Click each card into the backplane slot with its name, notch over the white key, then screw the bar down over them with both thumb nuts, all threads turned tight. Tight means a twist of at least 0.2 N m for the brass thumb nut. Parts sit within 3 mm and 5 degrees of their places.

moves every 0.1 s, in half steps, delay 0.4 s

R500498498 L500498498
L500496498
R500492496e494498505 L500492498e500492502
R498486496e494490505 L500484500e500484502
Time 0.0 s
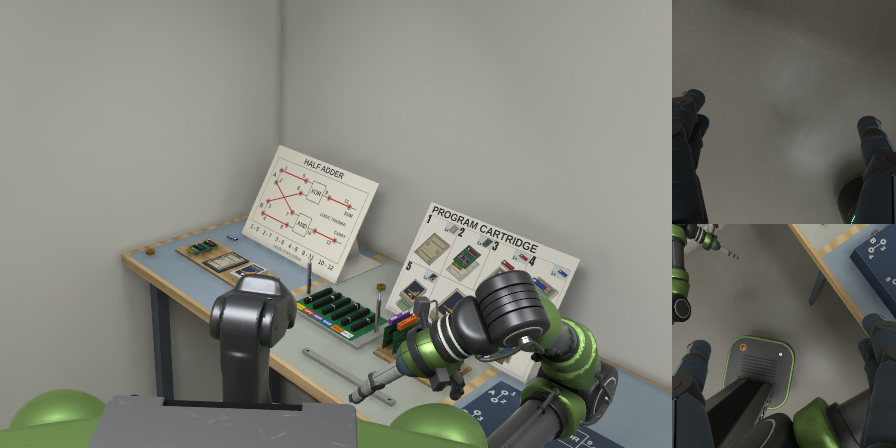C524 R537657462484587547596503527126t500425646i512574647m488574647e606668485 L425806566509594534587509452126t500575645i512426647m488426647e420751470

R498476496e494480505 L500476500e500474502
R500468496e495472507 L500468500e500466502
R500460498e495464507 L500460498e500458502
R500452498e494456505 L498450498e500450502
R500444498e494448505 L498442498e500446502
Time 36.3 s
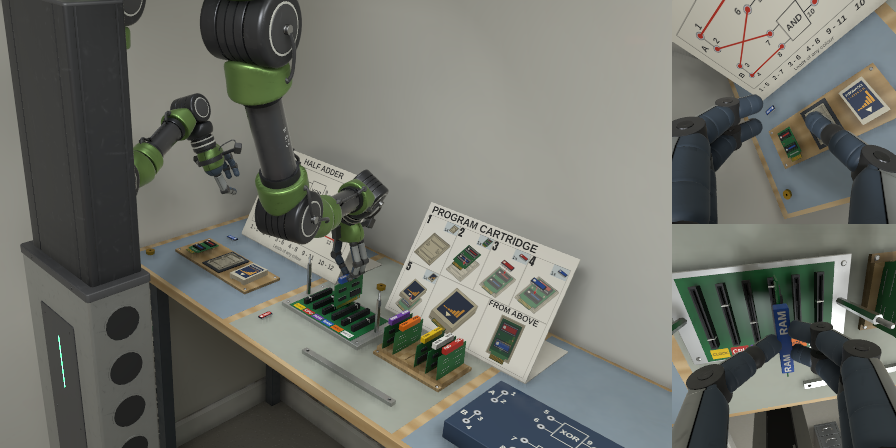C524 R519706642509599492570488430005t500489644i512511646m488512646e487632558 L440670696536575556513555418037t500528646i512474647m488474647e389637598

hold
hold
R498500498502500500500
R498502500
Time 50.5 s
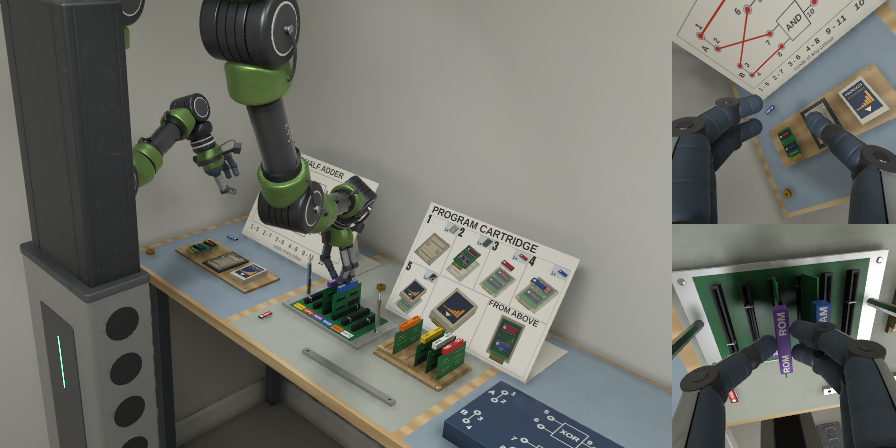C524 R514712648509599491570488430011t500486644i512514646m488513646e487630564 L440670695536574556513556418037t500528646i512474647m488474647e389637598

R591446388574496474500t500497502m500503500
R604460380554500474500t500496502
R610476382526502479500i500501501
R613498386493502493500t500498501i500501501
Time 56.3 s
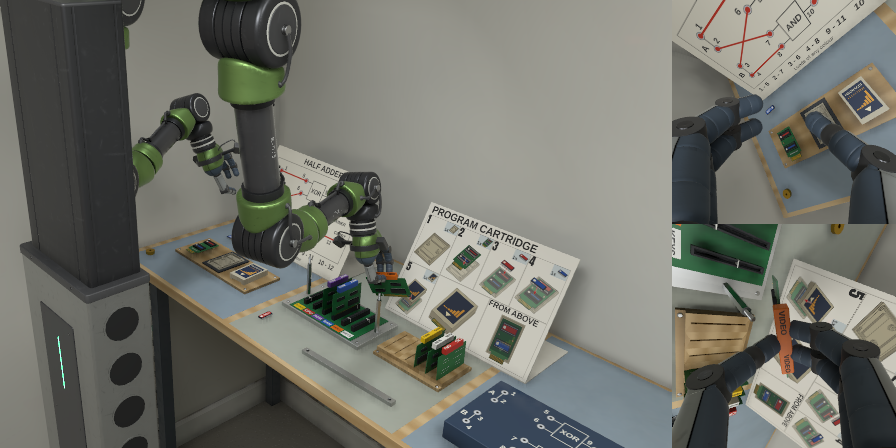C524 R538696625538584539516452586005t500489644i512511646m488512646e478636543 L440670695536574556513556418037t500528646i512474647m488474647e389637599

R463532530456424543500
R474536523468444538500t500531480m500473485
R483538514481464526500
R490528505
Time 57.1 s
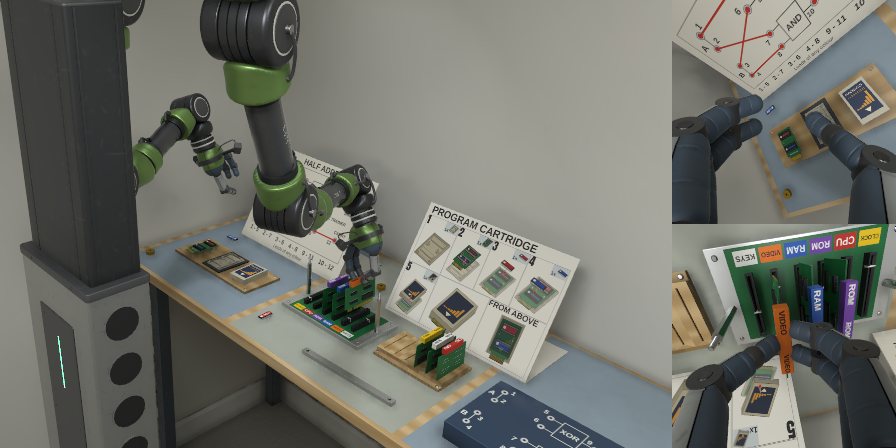C524 R526705635494599510432488572005t500489644i512511646m488512646e485630563 L440670695536575556513556418037t500528646i512474647m488474647e389637599

R500500498
hold
R498502498
R496508498
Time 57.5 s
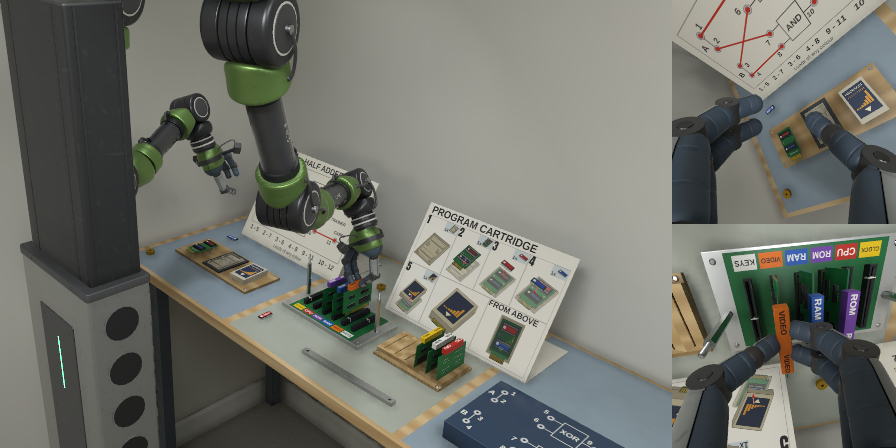C524 R526707635492599509430488570005t500489644i512511646m488512646e486630565 L440670695536574556513556418037t500528646i512474647m488474647e389637598

R496514498
R498518498
R500522498
R500526496
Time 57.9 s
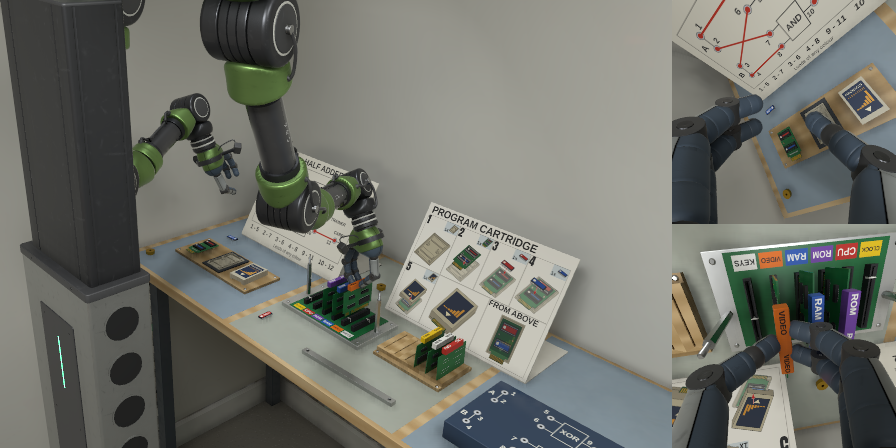C524 R526707635491599509430488570005t500489644i512511646m488512646e486630565 L440670695536575556513556418037t500528646i512474647m488474647e389637598

R500528496
R497530494
R495530492
R495534490t500532479m500474487
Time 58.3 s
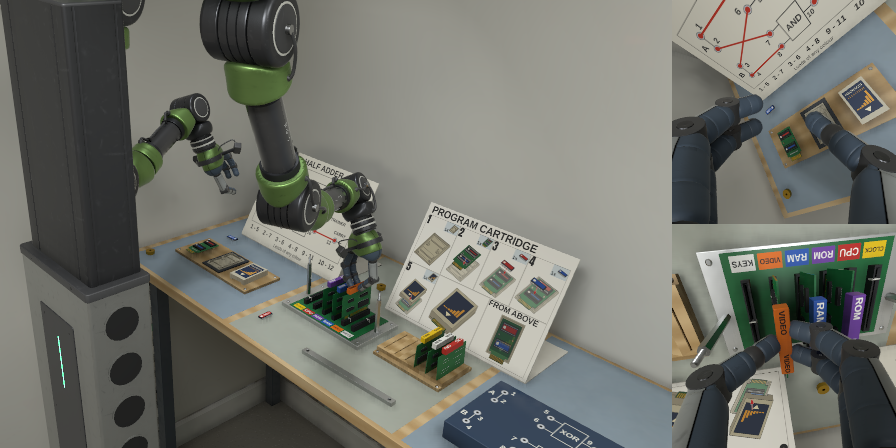C524 R525710635491599509430488570005t500489644i512511646m488512646e486629566 L440670695536574556513556418037t500528646i512474647m488474647e389637598

R495534490498500502500
R497530492
R497520494
R498508496
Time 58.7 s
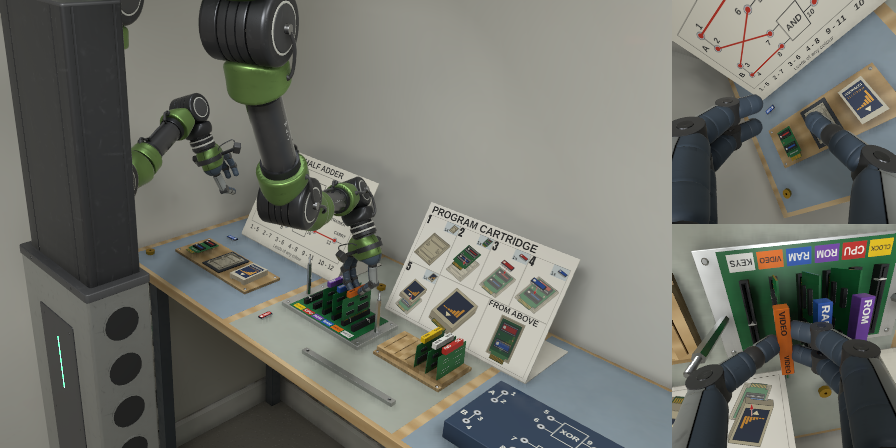C524 R525713635492599509430488570005t500490644i512511646m488512645e487629567 L440670695536574556514556418037t500528646i512474647m488474647e389637598

R498500496
R498492498
R498492498
hold
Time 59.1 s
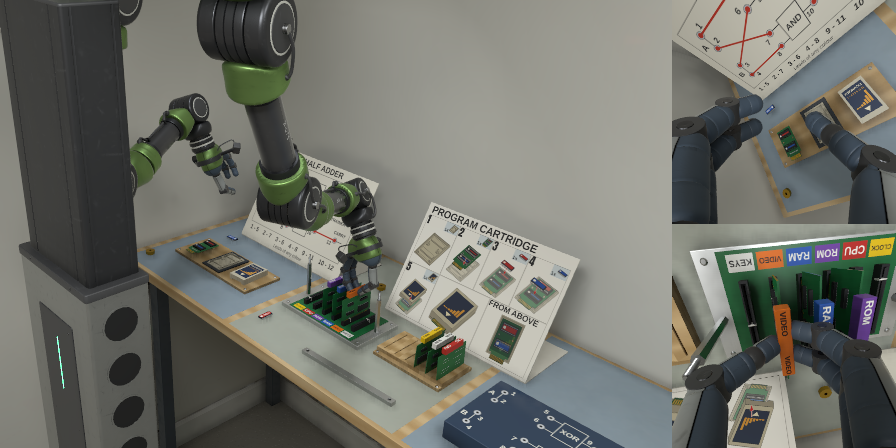C524 R526713635491599510430487570005t500490643i512512646m488512645e487629567 L440670695536574556514556418037t500528646i512474647m488474647e389637599

hold
hold
hold
hold
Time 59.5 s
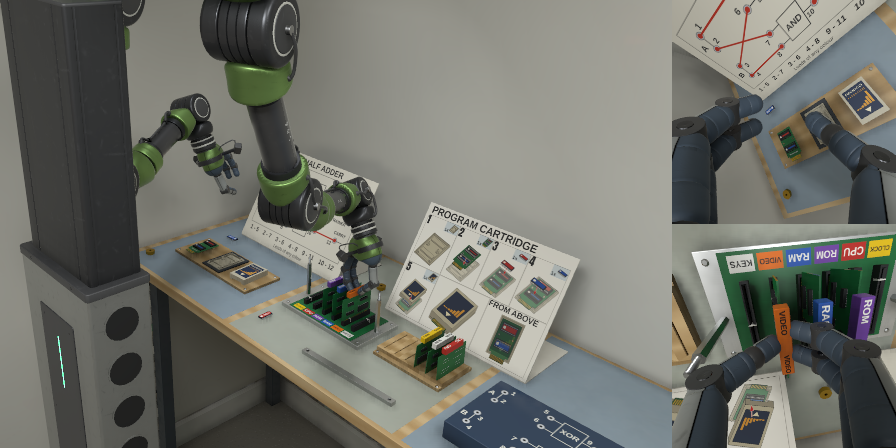C524 R526713635491599509430487570005t500490643i512512646m488512646e487629566 L440670695536575556513556418037t500528646i512474647m488474647e389637599

Rt500517491i500485493m500486494
Rt500501500i500499500m500499500
Rt500499500i500501500m500501500
Rt500498500i500503500m500503500
hold
Rt500500499
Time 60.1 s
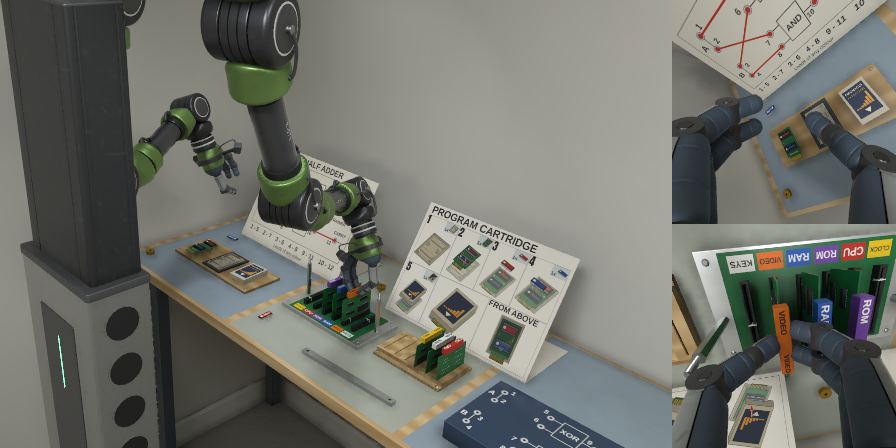C524 R525712635491599509430487570006t500489644i512512646m488512646e487629566 L440670695536574556513556418037t500528646i512474647m488474647e389637598

Rt500501499
R500498498
R502488496
R501472494502500498500m500499500
R516454478510500485500
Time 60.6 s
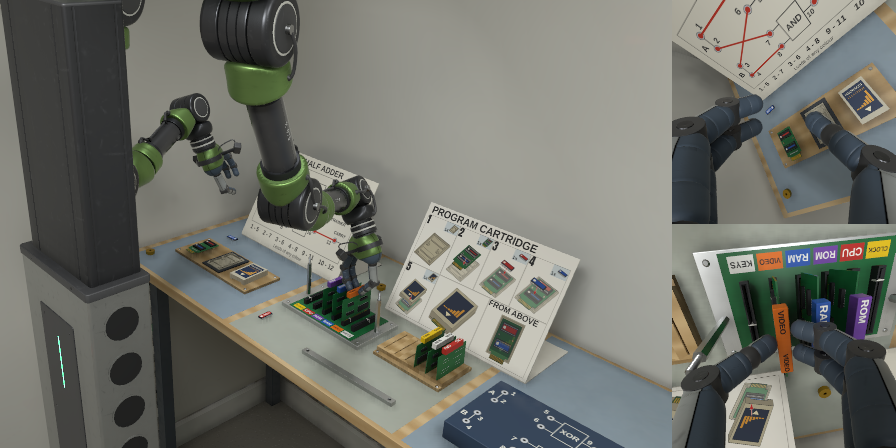C524 R525712635491599508430488570012t500486644i512515647m488515646e487629566 L440670695536574556513556418037t500528646i512474647m488474647e389637598

R537440450526502465500t500499501i500501500m500501500
R560432417539504450500t500498501
R579432391544504441500t500497501i500501500
R595442373537504446500t500497501i500501500
R607460368520504458500
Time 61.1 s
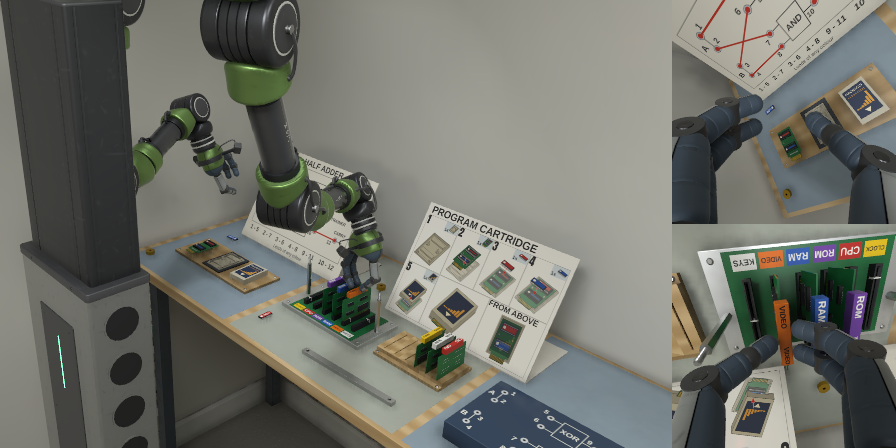C524 R526709635493599510430488570011t500486644i512515647m488515646e486630564 L440670695536575556513556418037t500528646i512474647m488474647e389637598

R613482368499504476500
R617508369482502500500m500501501
R616530375468500525500
R610548384459498549500
